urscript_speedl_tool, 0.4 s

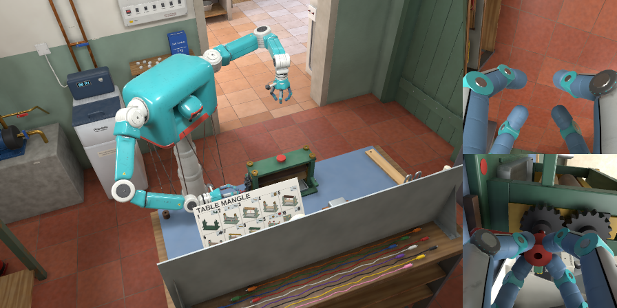R -73 1196 1046, 95 8 29, 25 -76 -60, 17, tips 0 -15 122, 12 0 122, 0 15 122, -18 0 123. L 173 1030 1526, 0 100 0, -98 0 18, 35, tips 0 24 123, 24 0 123, 0 -25 123, -24 0 123. Base. Camera 1292, -6 67 74, 100 8 0

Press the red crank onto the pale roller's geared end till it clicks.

speedl(in_tool([0.002, 0.000, 0.019, 0.00, 0.00, 0.00]), a=5) # right
rq_move(250) # right
set_thumb([0.000, 0.002, 0.000]) # right
set_index([0.000, 0.000, 0.000]) # right
set_middle([-0.002, 0.000, 0.000]) # right
set_ring([0.000, 0.000, 0.000]) # right
speedl(in_tool([0.000, 0.000, 0.000, 0.00, 0.00, 0.00]), a=5) # left
rq_move(183) # left
set_thumb([0.000, 0.000, 0.000]) # left
set_index([0.000, 0.000, 0.000]) # left
set_middle([0.000, 0.000, 0.000]) # left
set_ring([0.000, 0.000, 0.000]) # left
set_base([0.000, 0.000, 0.000])
